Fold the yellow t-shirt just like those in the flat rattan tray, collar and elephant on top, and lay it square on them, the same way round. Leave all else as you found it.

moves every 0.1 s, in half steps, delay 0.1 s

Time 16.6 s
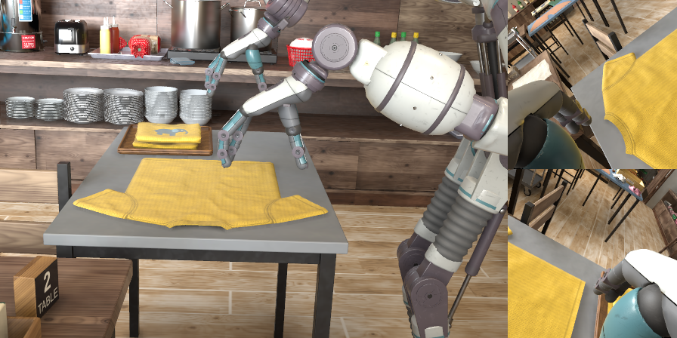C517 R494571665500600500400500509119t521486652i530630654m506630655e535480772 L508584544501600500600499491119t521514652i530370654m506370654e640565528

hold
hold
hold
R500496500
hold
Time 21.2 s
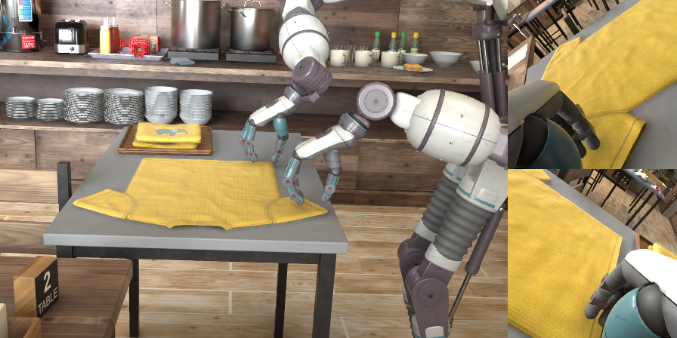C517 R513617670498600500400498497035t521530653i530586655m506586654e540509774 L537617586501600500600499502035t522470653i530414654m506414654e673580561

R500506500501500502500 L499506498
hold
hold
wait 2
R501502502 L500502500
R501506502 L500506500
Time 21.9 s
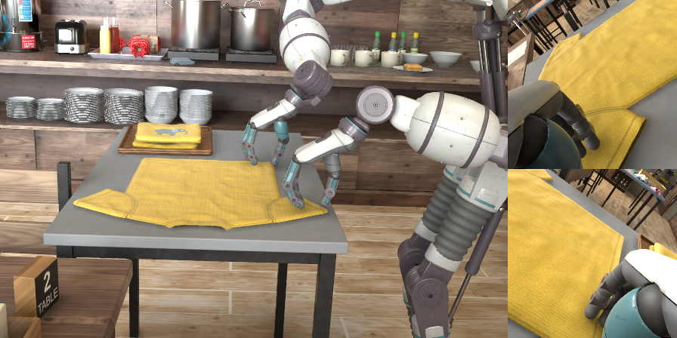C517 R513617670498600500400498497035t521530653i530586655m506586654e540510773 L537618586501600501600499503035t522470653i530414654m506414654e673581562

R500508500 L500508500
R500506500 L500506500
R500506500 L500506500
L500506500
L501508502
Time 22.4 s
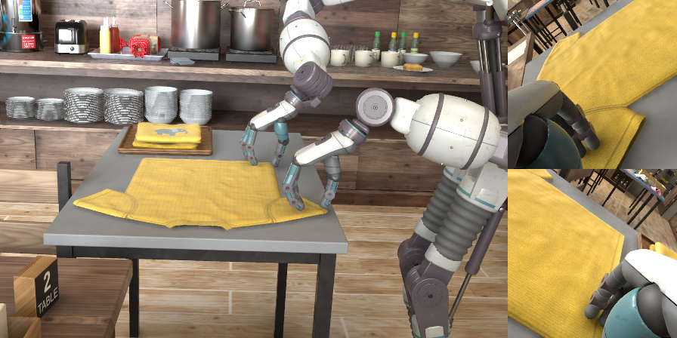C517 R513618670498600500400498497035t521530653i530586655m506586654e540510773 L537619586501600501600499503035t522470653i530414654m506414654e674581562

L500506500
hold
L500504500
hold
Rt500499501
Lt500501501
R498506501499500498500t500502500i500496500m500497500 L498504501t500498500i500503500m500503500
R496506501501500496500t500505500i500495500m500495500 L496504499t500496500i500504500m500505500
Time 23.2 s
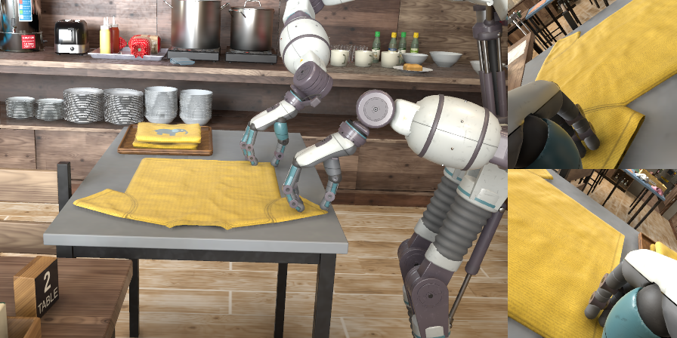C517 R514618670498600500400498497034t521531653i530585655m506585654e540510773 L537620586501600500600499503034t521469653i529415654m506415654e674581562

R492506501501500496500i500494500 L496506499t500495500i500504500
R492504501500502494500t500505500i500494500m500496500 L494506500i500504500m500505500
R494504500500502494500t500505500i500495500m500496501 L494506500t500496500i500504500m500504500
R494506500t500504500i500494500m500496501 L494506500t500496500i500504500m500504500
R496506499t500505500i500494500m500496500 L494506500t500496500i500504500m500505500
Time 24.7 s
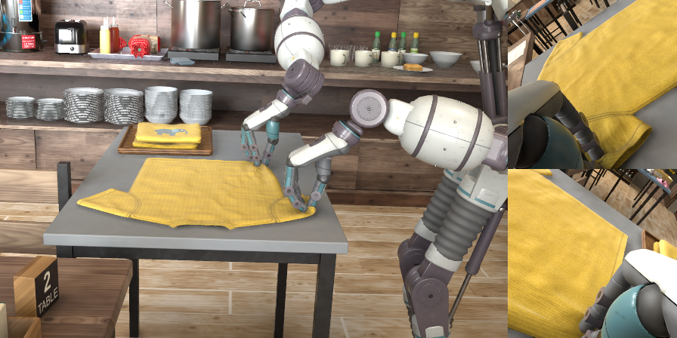C517 R510618670503600500400503498000t521543654i530562655m506563654e540509773 L534620586501600500600499503000t521453654i530433655m506436655e670582562

Rt502527492i499486494m500496497 Lt500498500i500505500
Rt504538485i499478490m500493495 Lt500496499i500505499m500501499
Rt505539483i498474488m501491495 Lt502482494i499510496m500506497
Lt503469488i499517492m501510495
L500506500t505461482i498524488m501513493
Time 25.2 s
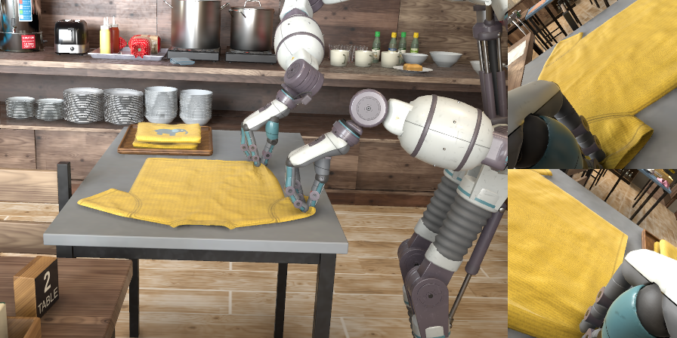C517 R510618670503600500400503498000t521547654i530563655m506562653e540509773 L534620586501600500600499503000t521452654i530435655m506438655e670582562

Li498524489
hold
hold
Lt505463483m503510495
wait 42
R498502501 L498498501
R498498501499500498500 L498490501499502498500
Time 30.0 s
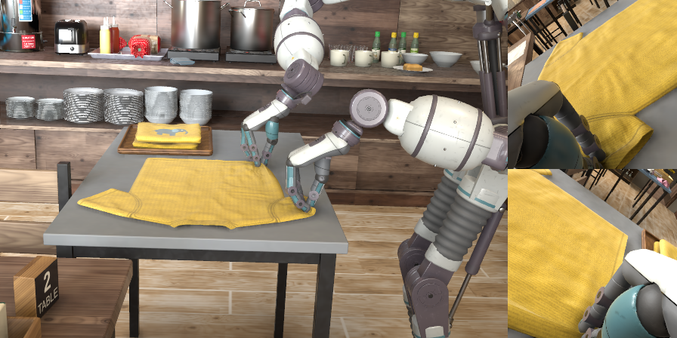C517 R510618670503600500400503498000t521547654i531563655m507562653e540509773 L534620586501600501600499503000t521450654i531435655m504441654e670582562

R498494501 L494482500
R496490501501500497500 L491474499499500496500
R496486499501500496500 L489468499501500496500
R494484500500500494500 L485460499500500494500
R494482500500500494500 L479456499500502494500
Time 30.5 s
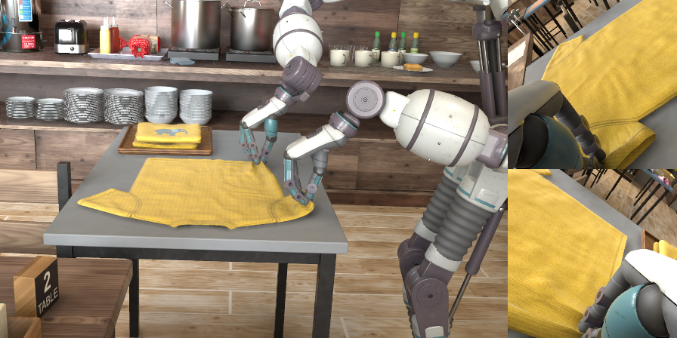C517 R509616670505600500400505498000t521547654i531563655m507562653e540506774 L532614586503600501600497502000t521450654i531435655m504441654e664582559

R491482499500500494500 L472454499499502492500
R485482501501500491500e492474496 L464456499499500490500
R481484500500500487500e490470495 L456456500499500485500
R479486500499500485500e489470493 L445460499501500483500
R479490499499500485500e492478494 L441464498501500483500
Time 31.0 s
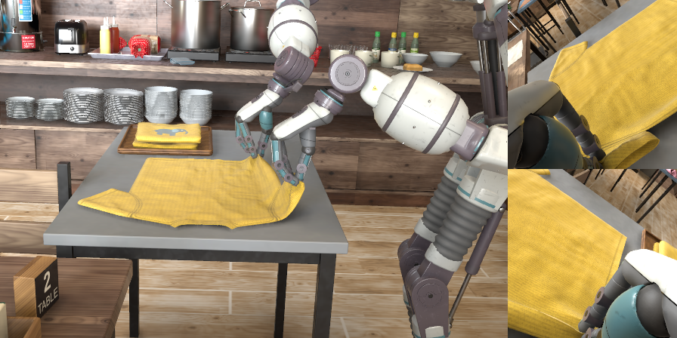C517 R506612670513599500401513498000t521547654i531563655m507562653e538500773 L524602585512599500599488502000t521450654i531435655m504441654e643584553

R477490499499500485500 L439468499499500485500
R479490499500500487500 L441472498500500487500
R481492500501500491500 L449480498501500489500
R485494499500500494500 L458486499501500491500
R487498500500500494500 L466490498500500494500
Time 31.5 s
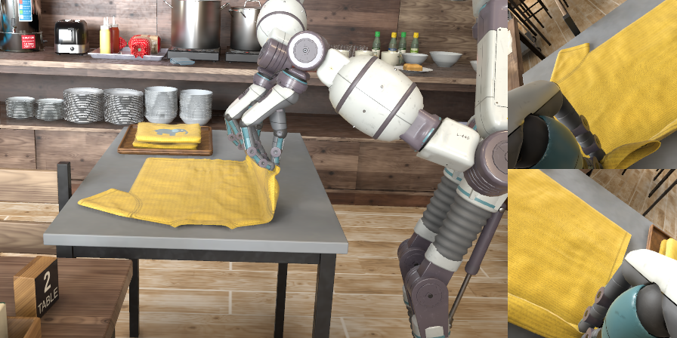C517 R502609670523597501403523498000t521547654i531563655m507562653e536497771 L510595585523597500597477502000t521450654i531435655m504441654e620583552

R492498501 L472492499
R494500500499500498500 L483496499499500498500
L494498500
hold
hold
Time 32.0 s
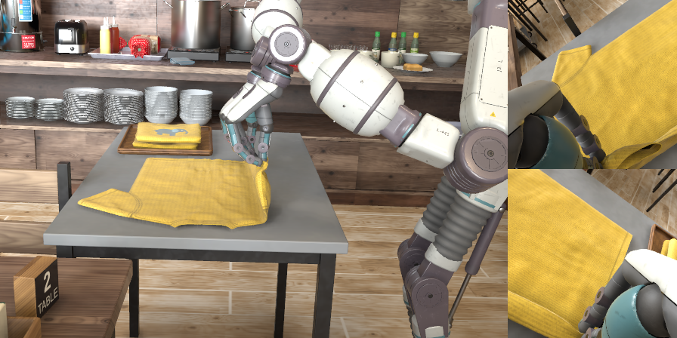C517 R500609670526597500403526498000t521547654i531563655m507562653e536497771 L506594585526597500596474502000t521450654i531435655m504441654e614582552

hold
hold
hold
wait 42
R496500501501500497500 L490502501499500498500
R494500500501500496500 L479504500501500496500
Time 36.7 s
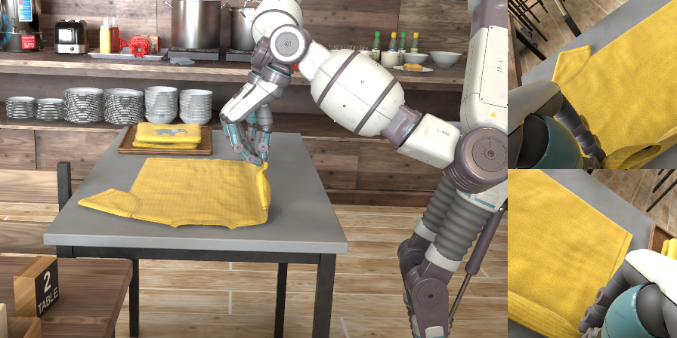C517 R500609670526597501403526498000t521547654i531563655m507562653e536497771 L505594585526596500596474502000t521450654i530435655m504440654e614582552

R487500500500500494500 L466504498501500496500
R485502499500500494500 L460508498500500494500
R479502500499500492500e494492487 L449512500500500494500
R479502500501500491500 L441516498501500491500
R473502502501502489500 L434522496501500489500
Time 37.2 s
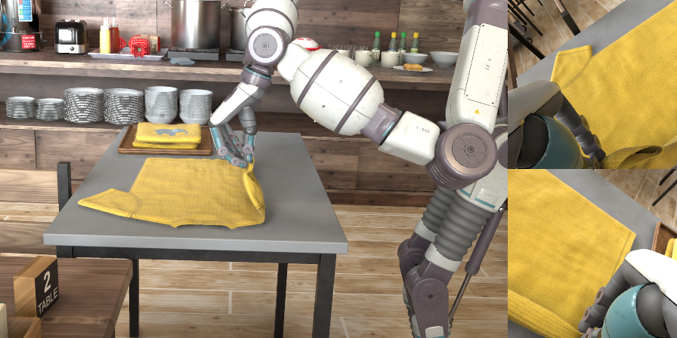C517 R496609670532595501405532498000t521547654i531563655m507562653e535495769 L495596585532595501595468502000t521450654i530434655m504440654e602581554

R474504498500502487500 L430528498500500487500
R472506499500500487500 L430534498501500489500
R474506498499500490500 L432536499499500492500
R477508499499500492500 L441542498500500494500
R481508500500500494500e493502485 L449542500500500494500
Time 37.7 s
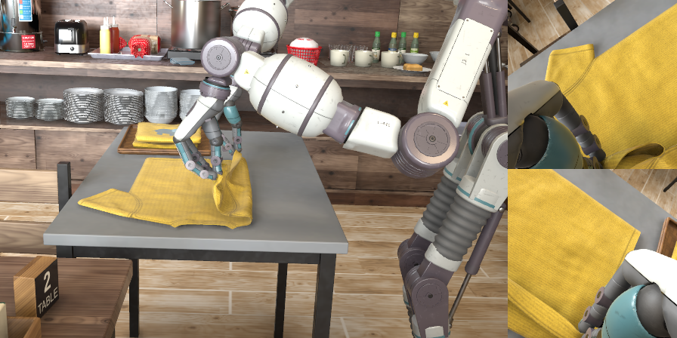C517 R490611670541591501409541498000t521547654i531563655m507562653e533497765 L478605584542591501591458502000t521450654i530435655m503440654e585577559

R484508501500500494500 L460538498501500496500
R487508500501500496500 L468534498499500496500
R490506501501500496500 L477526499
R494504500 L484520501499500498500
L490510501
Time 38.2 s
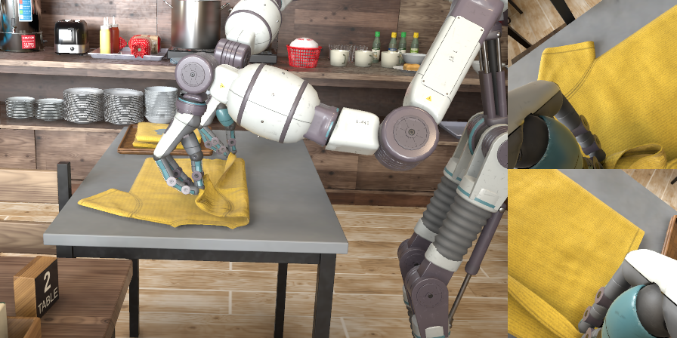C517 R487612670545589501411545498000t521547654i531563655m507562653e532497762 L471613584545589501589455502000t521450654i531434655m503440654e578575563

L496504501
R500500500 L500502500
hold
hold
hold
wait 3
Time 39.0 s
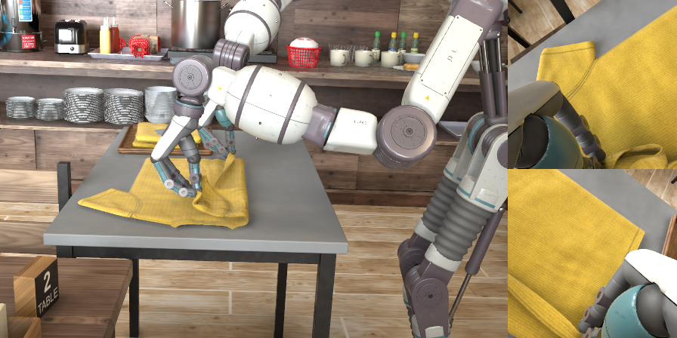C517 R487613670545589501411545498000t521547654i531563655m507562653e532498762 L470613584545589501589455502000t521450654i531434655m503440654e578575563

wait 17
Rt504532486i498480491m500496497 Lt504470487i498519491m503506496
Rt502511494i499499498m499508500 Lt502491495i499499498m501494499
Rt501489499i500517500m499514500 Lt501514499i500485500m501480500
Rt502482500i501521499m500519501 Lt500522500i502482499m500478500
Rt502478501i500522499m500519502 Lt500524501i501482499m502480501
Rt500489500i500511499m500511501 Lt500512501i500491500m501490501
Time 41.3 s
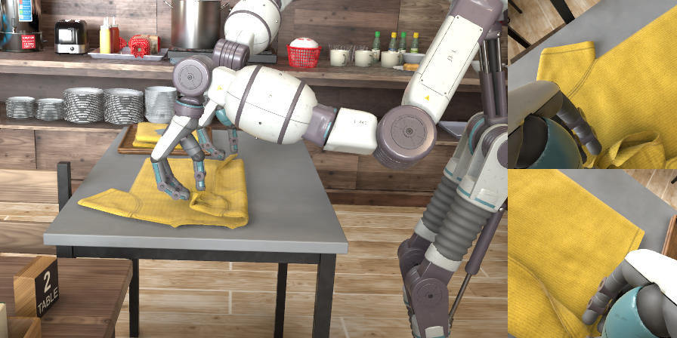C517 R487613670545589501411545498030t522532653i530584654m506582654e532498762 L470613584545589501589455502031t521467653i530416654m505417654e578575563

Rt500497500i500503500 Lt500503500i500498500m501496500
hold
L500498500
hold
R500498500
R498498501 L498498501
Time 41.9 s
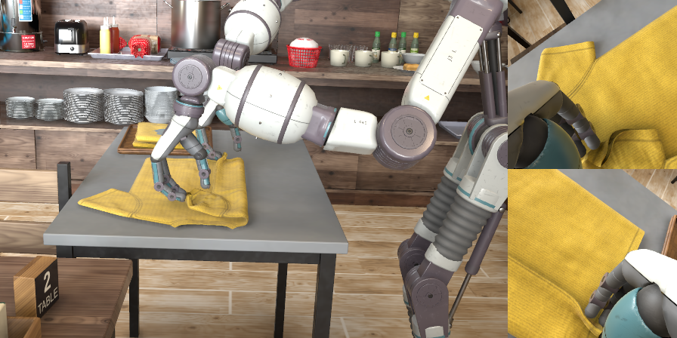C517 R487613670545589501411545498037t522529653i530587654m506587654e532498762 L470613584545589501589455502037t521471653i530413654m506413654e578575563

R498496501 L497496499
R498496501499500498500 L497496499
R498496501 L497496499
R498496501 L498496501
R497496499 L496494501
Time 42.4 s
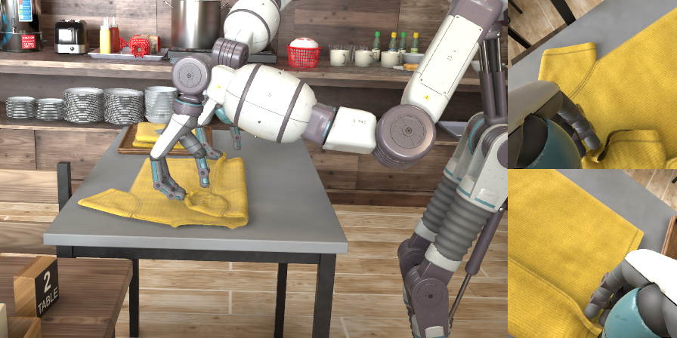C517 R487612670546589501411546498037t522529653i530587654m506587654e532497762 L470612584545589501589455502037t521471653i530413654m506413654e577575563

R497496499 L498494501
R497494499499500503500 L496492499499498503500
R496490499499500509500 L496490499500498506500
R494486500499500511500 L494484500499500511500
R492482501500500513500 L494480500500500513500
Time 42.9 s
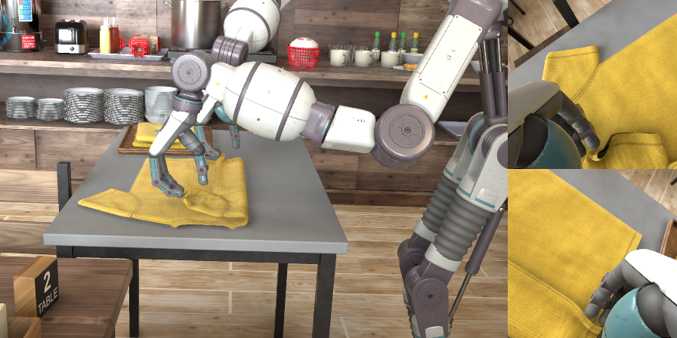C517 R486610669543590501410543498037t522529653i530587654m506587654e532496763 L468610584543590501590457502037t521471653i530413654m506413654e578575563

R488478502500500513500 L489478499500500513500
R485474501500500513500e499478504 L485476499500500513500
R483472499499500511500 L483472499500500513500
R480470498500500513500 L483470499500500513500
R480470498500500513500 L480468498500500513500
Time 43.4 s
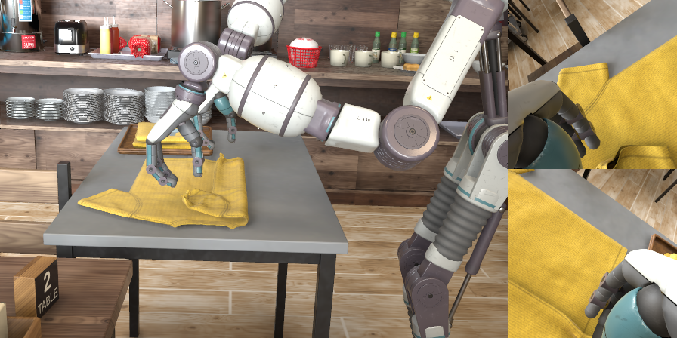C517 R482604670533594500406533498037t522529653i530587654m506587654e533491765 L465604584533595501594467502037t521471653i530413654m506413654e579575562

R479466499500500513500 L479466499500500513500
R481472500501500508500 L483472499499500509500
hold
L498498501
hold
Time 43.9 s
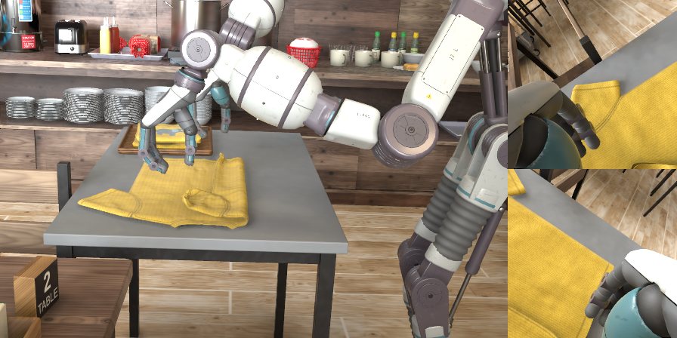C517 R478598669526596501404526498037t522529653i530587654m506587654e533489766 L461598584526597500597474502037t521471653i530413654m506413654e578574561

hold
R496500501499500503500t500502500i500499500m500498500 L511508501501500510500t500498500i500502500m500501500
R490500501499500504500t500503500i500499500m500499500 L521518501500500519500t500497500i500501500
R487502500499500504500t500508499i500497500m500499500 L530526501499500523500t501491499i500505499m500502500
R485500499499500504500t500501500i500499500e496496493 L525522500500500525500t500499500i500501500
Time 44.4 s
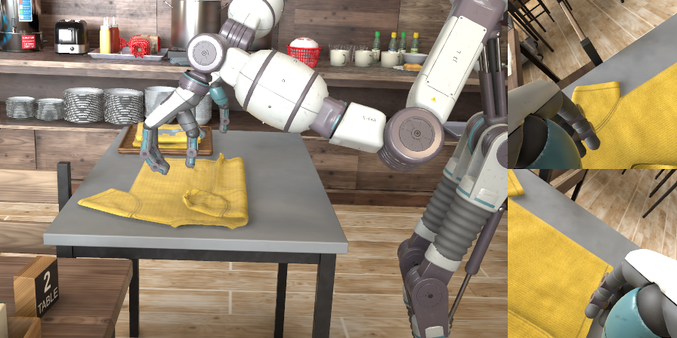C517 R476599670525597500403525498034t522531653i530586654m506585654e533490766 L463601584518598500598482502034t521468653i530415654m506414654e586578560

R483502499499500504500 L521524500500500525500t500496500i500503500
R481504500501500504500 L519526500499500523500t499503501i500499501
R481504500502500506500t500498500 L513524502499500523500
R481504500500500506500 L511524501501500523500t500503500e559522512
R481506500499500504500 L506526500500500521500
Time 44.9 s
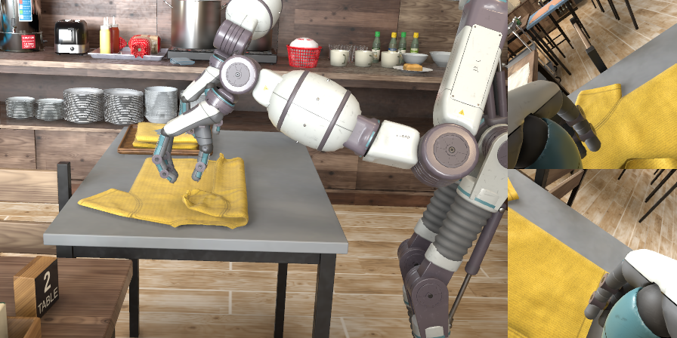C517 R472599669521598501402521498033t522532653i530585654m506585654e532490764 L466606584497600500600503502031t521467653i530416655m506415654e603584560

R477504499499500504500 L506528500499500517500
R475506500500500506500 L504528501499500515500
R473506500500500506500 L504526501499500515500
R475506500500500506500 L502518499501500515500
R475504500 L500512500500500513500
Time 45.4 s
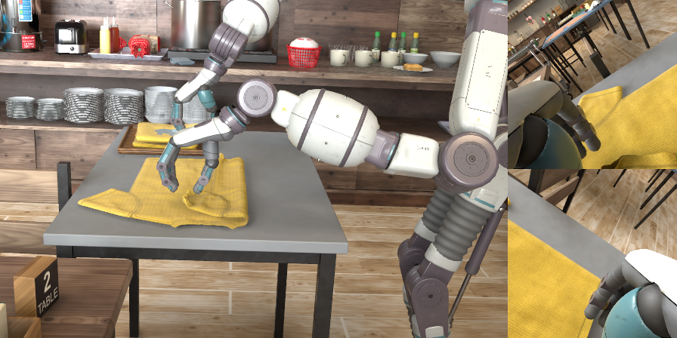C517 R466601669517599500401517498034t522531653i530585654m506585654e532492762 L467613584483599500599517502032t521468653i530416655m506415654e613588563

R477506499499500504500 L494508500501500508500
R477508499499500504500e496502489 L485508501499500504500
R479508499500500506500 L475504500499500504500
R479506499500500506500 L470504499
R479508500 L472506499501500502500
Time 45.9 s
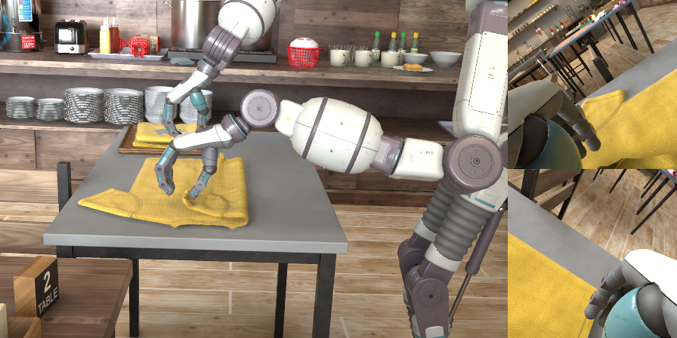C517 R460602669512599500401512498034t522531653i530585654m506585654e531493760 L463614584477597500597523502032t521468653i530416655m506415654e612588565

R479506500499500504500 L470502499501500504500
R479506500500500506500 L470502499
R479508500 L472504499
R477506499499500504500 L472504499
R477506499499500504500 L470502499
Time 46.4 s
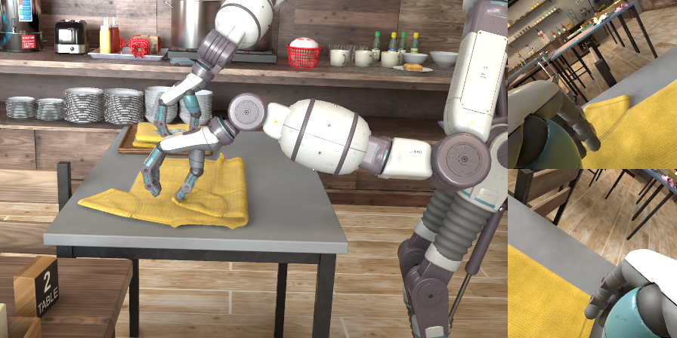C517 R454604669509600500400509498034t522531653i530585654m506585654e530495758 L456615584475597500597525502032t521468653i530416655m506415654e606587566

R477508501500500506500 L468504500
R479510500500500506500e496504489 L468502500
R479508499e496504489 L466500500499500496500
R480508498499500504500e496506489 L466496500500500494500
R481510500 L465490501499500492500
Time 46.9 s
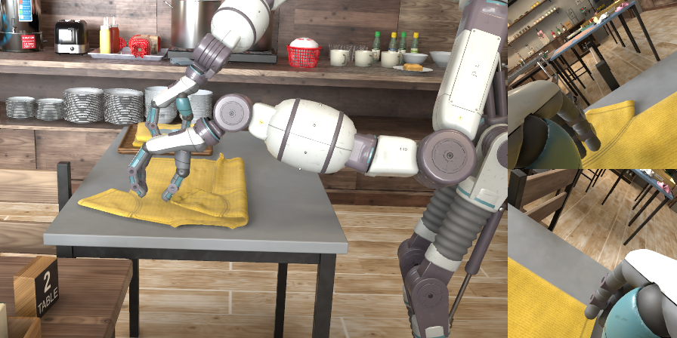C517 R448606669505600500400505498034t522531653i530585654m506585654e530497755 L448616584477597500597523502032t521468653i530416655m506415654e597585567

R479510500501500504500 L465486501499500492500
R479508500499500504500 L463482504499500490500
R480508498499500504500 L463484502501500489500
R481510500499500504500 L461484502501500489500
R485510499501500504500 L461486502501500489500
